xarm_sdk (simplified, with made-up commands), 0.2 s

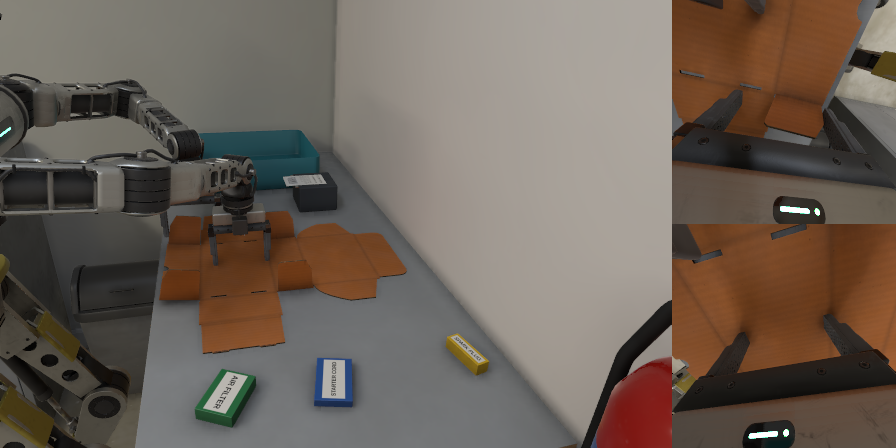R 482 96 15, 0 0 -100, 100 -1 0, 104. L 377 199 44, -1 0 -100, -100 1 1, 109. Base. Camera 439 -878 562, 24 87 -43, 97 -25 3
right.set_servo_cartesian([482.0, 96.2, 14.7, 180.0, 0.1, 89.4])
right.set_gripper_position(805)
left.set_servo_cartesian([376.9, 199.1, 44.2, 179.2, -0.1, -90.7])
left.set_gripper_position(843)
base.move(0.0, 0.0, 0.0)

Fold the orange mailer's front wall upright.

right.set_servo_cartesian([480.8, 96.6, -5.2, 180.0, 0.2, 89.4])
right.set_gripper_position(812)
left.set_servo_cartesian([399.0, 200.4, 63.4, 180.1, -0.2, -90.5])
left.set_gripper_position(835)
base.move(0.2, 0.0, 0.0)
